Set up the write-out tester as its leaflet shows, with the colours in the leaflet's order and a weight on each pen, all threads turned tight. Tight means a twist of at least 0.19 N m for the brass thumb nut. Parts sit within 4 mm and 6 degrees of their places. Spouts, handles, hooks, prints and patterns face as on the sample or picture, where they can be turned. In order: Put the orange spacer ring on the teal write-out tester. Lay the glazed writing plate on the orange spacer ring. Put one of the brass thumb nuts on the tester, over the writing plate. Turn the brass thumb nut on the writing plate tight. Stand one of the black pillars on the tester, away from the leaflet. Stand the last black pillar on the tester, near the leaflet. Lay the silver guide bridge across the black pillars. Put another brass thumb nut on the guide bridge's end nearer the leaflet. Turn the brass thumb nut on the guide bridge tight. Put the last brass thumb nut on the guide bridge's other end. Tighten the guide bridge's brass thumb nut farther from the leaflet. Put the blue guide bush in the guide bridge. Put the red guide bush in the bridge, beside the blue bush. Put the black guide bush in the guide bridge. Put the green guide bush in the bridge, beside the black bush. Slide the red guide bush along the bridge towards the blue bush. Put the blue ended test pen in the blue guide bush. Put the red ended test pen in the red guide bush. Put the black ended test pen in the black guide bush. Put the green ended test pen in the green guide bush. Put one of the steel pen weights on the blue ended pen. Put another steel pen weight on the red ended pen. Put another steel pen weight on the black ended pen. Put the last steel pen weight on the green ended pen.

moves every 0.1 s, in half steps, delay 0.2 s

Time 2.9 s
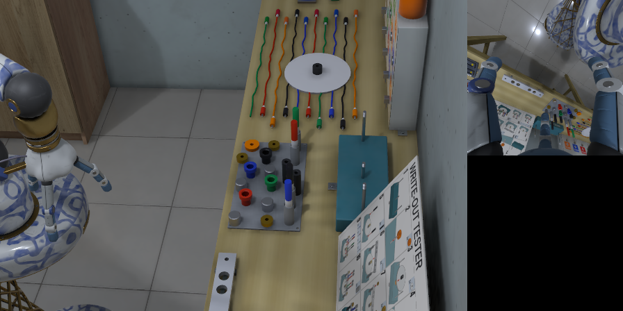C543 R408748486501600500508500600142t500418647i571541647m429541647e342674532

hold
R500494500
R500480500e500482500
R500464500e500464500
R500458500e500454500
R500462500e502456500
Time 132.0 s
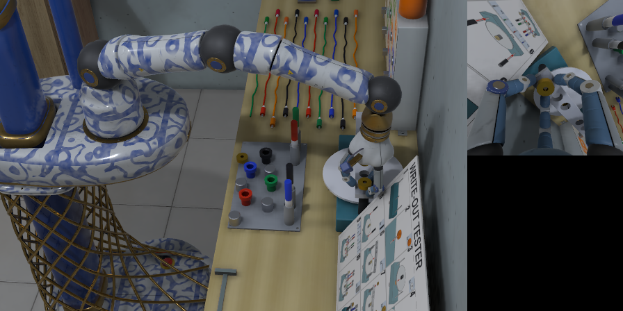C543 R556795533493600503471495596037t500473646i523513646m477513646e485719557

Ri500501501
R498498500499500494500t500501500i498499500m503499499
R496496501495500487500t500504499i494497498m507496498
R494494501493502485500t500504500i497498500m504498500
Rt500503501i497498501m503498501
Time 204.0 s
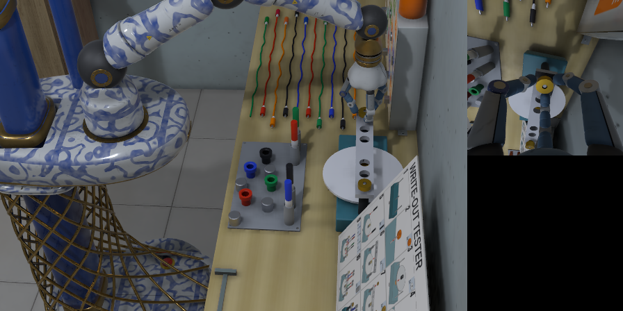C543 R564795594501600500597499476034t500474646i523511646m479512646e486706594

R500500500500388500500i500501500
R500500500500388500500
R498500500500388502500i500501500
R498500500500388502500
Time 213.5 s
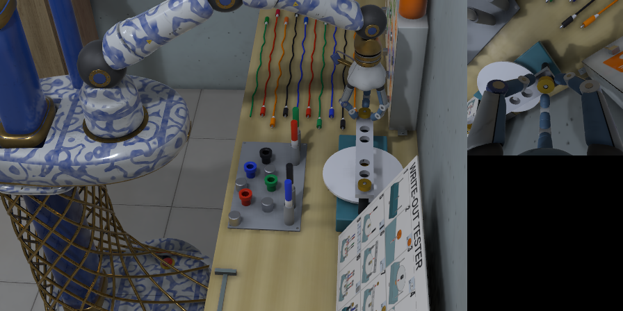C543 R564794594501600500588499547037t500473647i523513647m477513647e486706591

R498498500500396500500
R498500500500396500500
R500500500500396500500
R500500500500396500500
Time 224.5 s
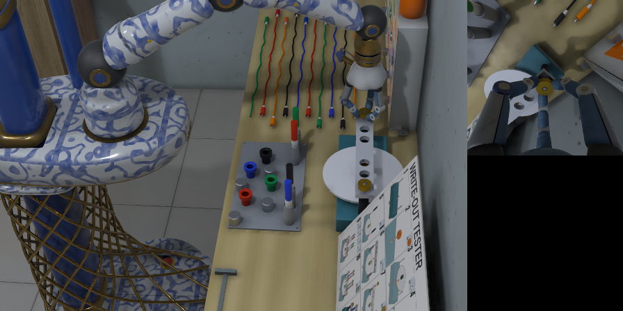C543 R563795594501600500599499511023t500481646i513513645m480507646e486706593

hold
Rt501516492i482492490m520485488
hold
R500500500500500500500
Rt501516492i482491490m521486488
hold
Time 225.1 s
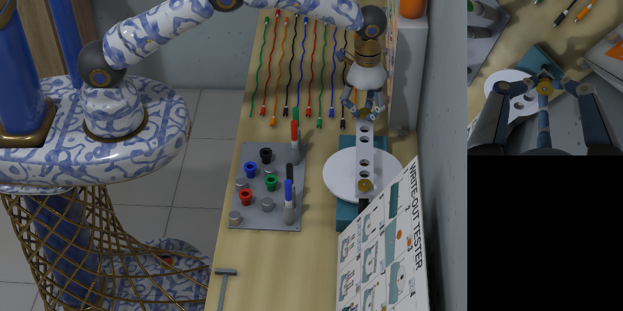C543 R563795594501600500599500512023t500481646i513512645m480507646e486706593

hold
Rt500513493i486492492m517489490
R500498498500502500500t500505498i494497497m507496497
R501498496500504500500t500499500i500501500m499500500
Rt500499500i500501500m499500500
R499498496t500499500i501501500m498500500
Rt500498500i501501500m498500500
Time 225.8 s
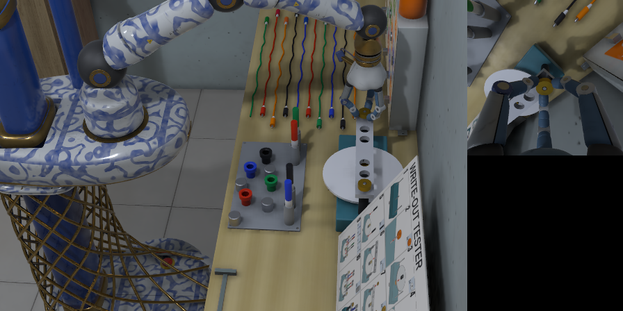C543 R563795594500600500599500511026t500479646i516512646m479509646e486706593

Rt500495500i504503500m496502500
Rt500495500i506502500m497504500
Rt500496500i506501500m499504500
hold
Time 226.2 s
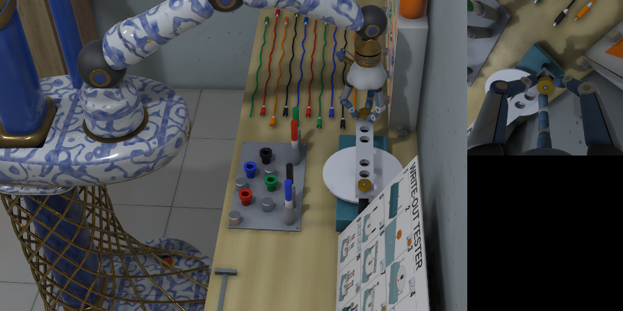C543 R563795594501600500599500511033t500475646i519514646m476510646e486706593

Ri502499500m500502500
hold
hold
hold
R500486500t500496500i503501500m497502500
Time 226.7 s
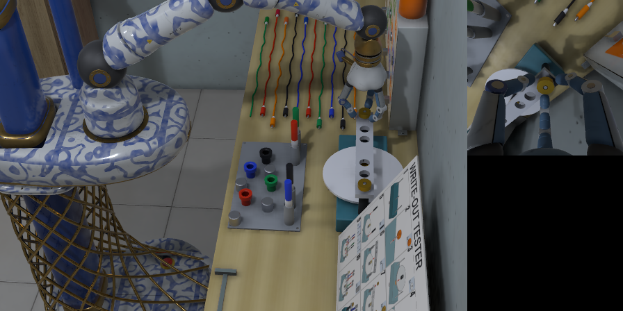C543 R563795594500600500599500511040t500473646i524514646m476514646e486706593

R498470500
R487454497500498500500
R470446494500494500500
R440452488500492500500
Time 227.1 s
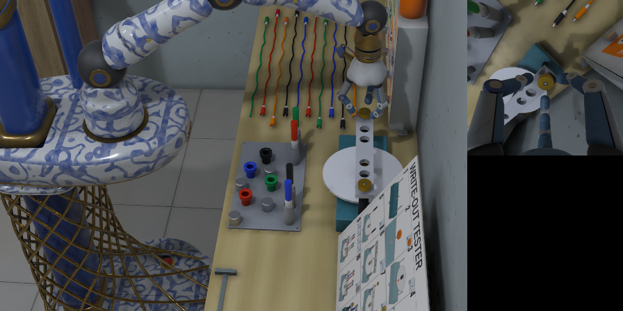C543 R562789594501600500599499511046t500469646i526515646m473515646e484703592

R412468482500492500500
R399486478500492500500
R395500477500490502500
R395510477500490502500
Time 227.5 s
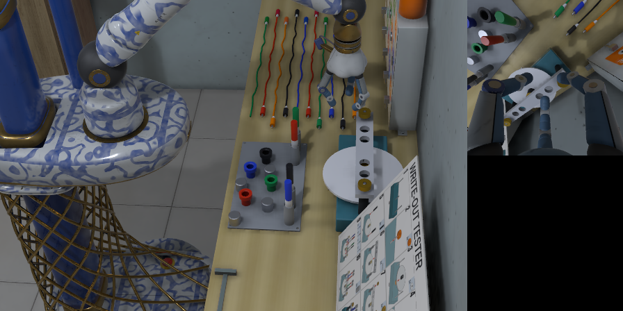C543 R546782590502600500598498517046t500469646i527515646m473516646e471687591

R395516477500490502500
R395520479500490502500
R397524479500492502500
R400532480500492502500
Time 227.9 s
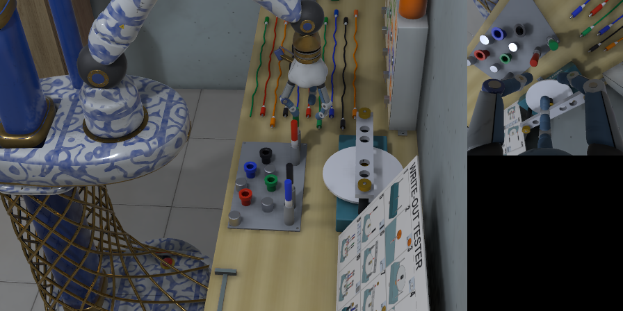C543 R524786585502600500597498525046t500469646i527515646m473516646e457676588

R402540480498490502500
R410550482498490502500
R419560482500492502500
R438570487500492502500
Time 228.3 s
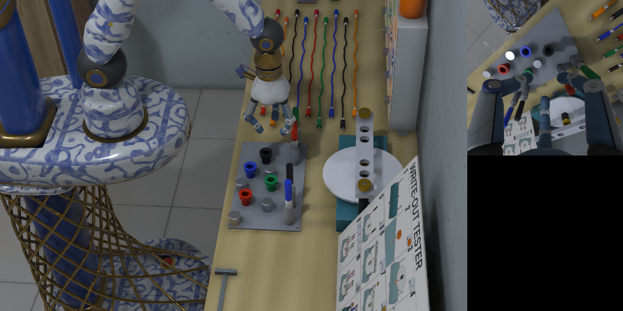C543 R503794581502600500595499531046t500469646i527515646m473516646e448671586

R457574491500492502500
R476566495500494500500
R489554498500496500500
R496536499
